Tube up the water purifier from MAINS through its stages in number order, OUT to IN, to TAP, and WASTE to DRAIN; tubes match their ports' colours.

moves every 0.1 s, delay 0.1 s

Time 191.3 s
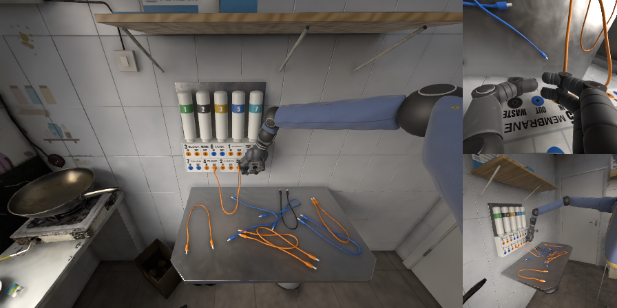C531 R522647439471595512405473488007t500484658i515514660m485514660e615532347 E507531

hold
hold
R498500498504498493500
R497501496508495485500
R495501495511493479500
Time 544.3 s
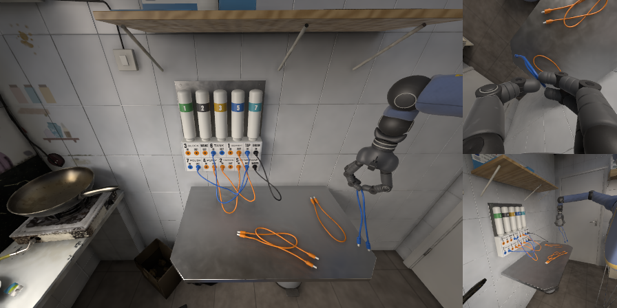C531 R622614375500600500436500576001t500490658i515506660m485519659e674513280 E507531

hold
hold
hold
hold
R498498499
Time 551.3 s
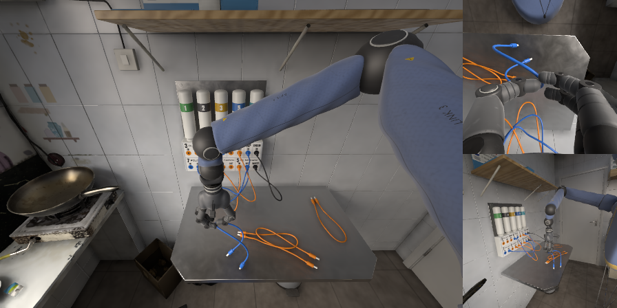C531 R478649357501600499400501504001t500490658i515506660m485519659e570513355 E507531

R459546502
R461549502e458540513
R464551502e459540510
R466552502e461543508
R471550502e468543506
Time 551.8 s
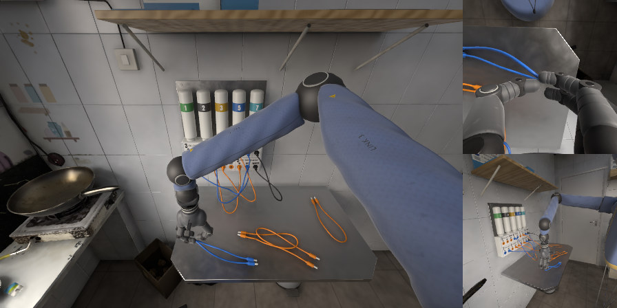C531 R459673358501600499400501504001t500490658i515506660m485519659e551530360 E507531

R474548502e472541504
R482538501e480531502
R490526501
R496513501
hold
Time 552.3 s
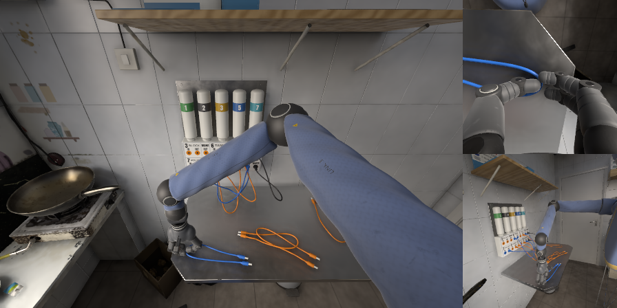C531 R447695358501600499400501504001t500490658i515506660m485519659e537547362 E507531

hold
hold
hold
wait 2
R500500501t500495502i500505501m500504502
Rt500482504i500518503m500512504
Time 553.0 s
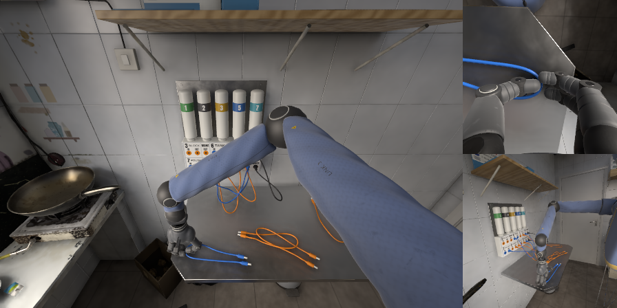C531 R447696359500600500400500504001t500489657i515506660m485519659e536548362 E507531

R501500500500501500500t500474505i500528504m500517505
Rt500476504i500526504m500516504
Rt500481502i500523502m500514503
R500503500t500486502i500518501m500511502
Rt500490502i500514501m500509502
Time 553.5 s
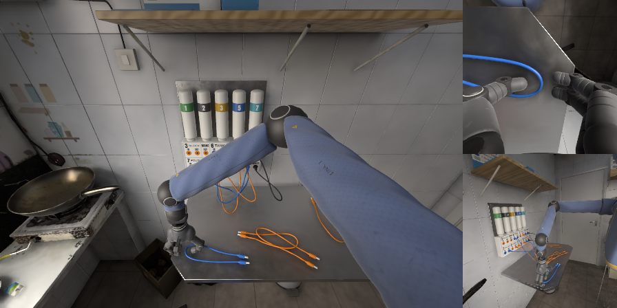C531 R447695359500600500400500505047t500464661i515532662m485534662e537548362 E507531

R500503500t500494501i500510502m500508503
R500498499t500497501i500506502
R500491499t500499501i500503502
R500482499t500503501i500498501
R500474500t500505500i500493500m500497500
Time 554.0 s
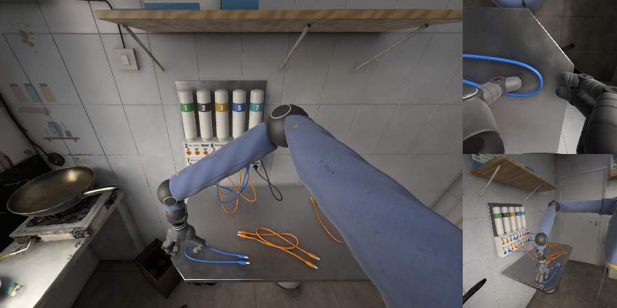C531 R447694359500600500400500505066t500455662i515546664m485542665e537547362 E507531

R501469499t500505500i500492500m500494499e506478498
R501465499t500505498i500490496m500491495e506475497
R500461499500498500500t500512496i500485496m500485495e506472496
R500461499500494500500i500487497m500487497
R499460499500483500500t500508498i500490499m500490499
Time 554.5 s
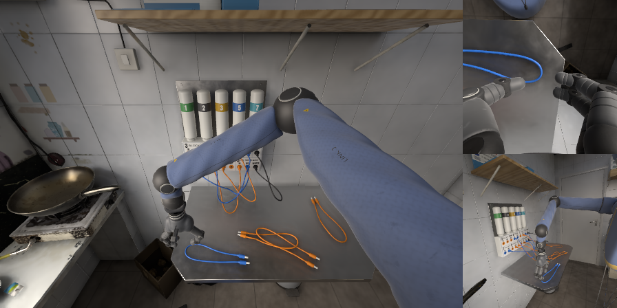C531 R447675359500600500400500503040t500467660i515530661m485530661e541532360 E507531

R500461499500470499500
R500467499501464499500t500503500i500495500m500495500e498462489
R501473499501462500500t500503500i500500499m500500499e499466489
R502477498500462500500t500504499i500499499m500499499e501469489
R503478499500462500500t500502500i500499500m500498500e502471489
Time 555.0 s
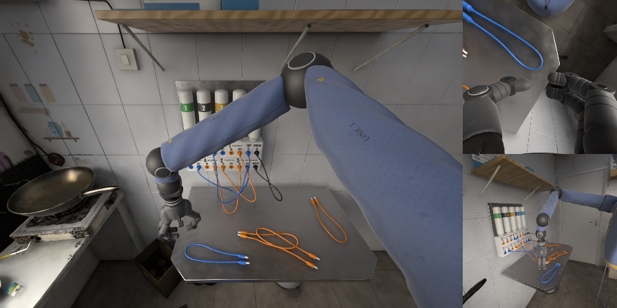C531 R447659359499600502411500454026t500474659i515522660m485522660e541516356 E507531

R506479499500463500500t500499500i500499500m500499500e505473490
R509480498500462500500t500501500i500498500m500498500e508474490
R514484497500462500500t500501500i500500501m500500501e511476490
R518489496500462500500t500503500i500499500m500499500e514479491
R520494496499462501500t500501500e515483493
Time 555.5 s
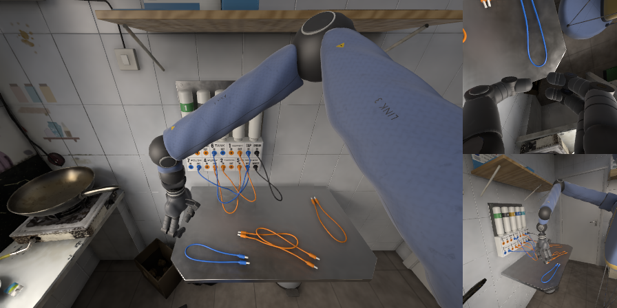C531 R451649358498600502463501407022t500476658i515521660m485521660e544500349 E507531

R522499496499462501500t500502499i500498499m500498499e513485493
R521501497499463501500t500501500i500499500m500500501
R521503496500463500500i500500501m500500501
R521503497500462500500
R520504496499462500500e505489494
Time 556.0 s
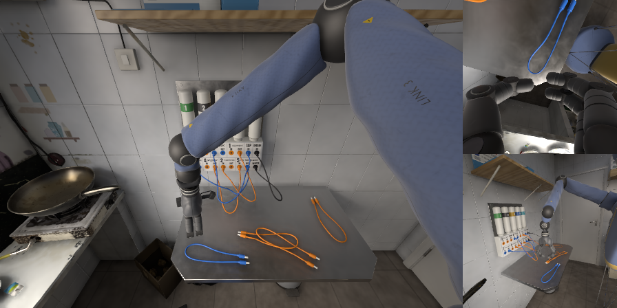C531 R463648357496600499531500405020t500478658i515520660m485520660e551491345 E507531

R520504496499462500500e504489494
R520504496499462501500e504490494
R520504496499462501500
R520504497499462500500
R520504497499462500500e510502501
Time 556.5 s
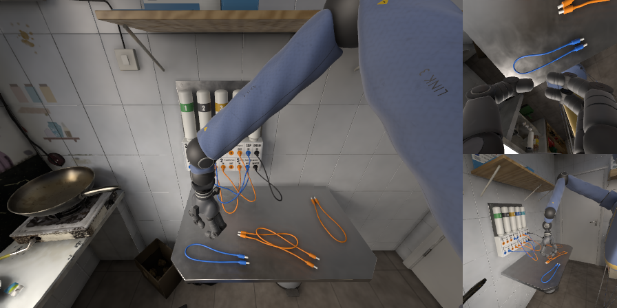C531 R474651355497600496586500448020t500478658i515520661m485520661e553485342 E507531

R520505496499462500500e513504503
R521505496499462500500e513506504
R520504497500462499500e514508505
R519504496499462499500e515510506
R519505496499462499500e515510506
